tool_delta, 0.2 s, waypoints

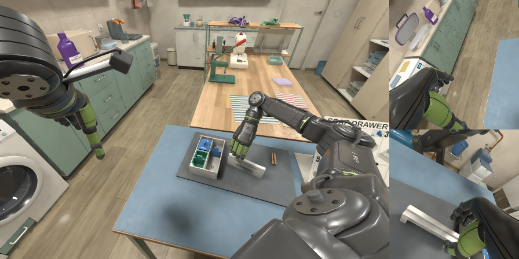R 210 520 447, 0 100 0, -54 0 -84, 43, tips 15 18 124, 21 76 125, 4 75 125, -13 77 122, -27 79 110. L -221 242 254, 0 100 0, 55 0 -83, 96, tips 15 12 123, 21 -106 124, 4 -106 125, -13 -107 122, -28 -104 102. Base. Camera 628, 0 66 75, 100 0 0

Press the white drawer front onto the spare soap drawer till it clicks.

R502501511500501498501t500500500i500500500m500500500r500500500l500500500 L500500500500500500500 B500500500
